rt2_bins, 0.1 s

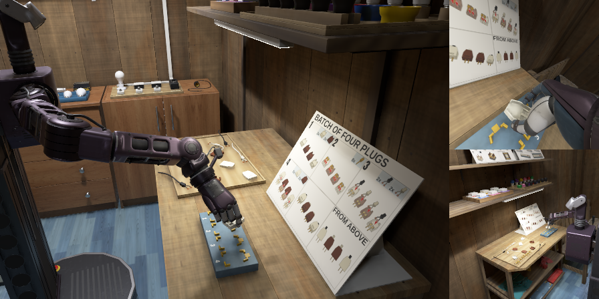R 503 -565 77, 28 2 -96, 21 -98 4, 20, tips 13 17 105, 13 62 105, 5 38 56, -8 34 50, -18 34 45. Base. Camera 242 -1196 587, 33 84 -42, 93 -37 -2

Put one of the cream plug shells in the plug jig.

0 123 115 128 130 125 111 241 128 128 128 128 128 128 128 128 128 128 128 128 128 128 128 128 128 128
